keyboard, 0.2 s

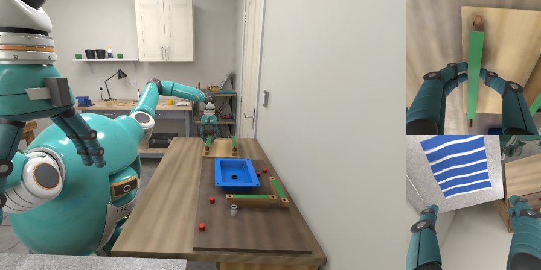R -199 144 260, 0 100 0, 25 0 97, 126, tips 0 -75 146, 12 74 147, -12 74 147. L 34 403 1186, 0 100 -1, 99 0 -11, 18, tips 0 18 145, 12 -17 146, -12 -17 146. Base. Camera 454, 0 30 95, 100 0 0

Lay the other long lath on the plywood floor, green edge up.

L> r1 z6 thumb 0 3 0 index 0 -4 0 middle 0 -4 0
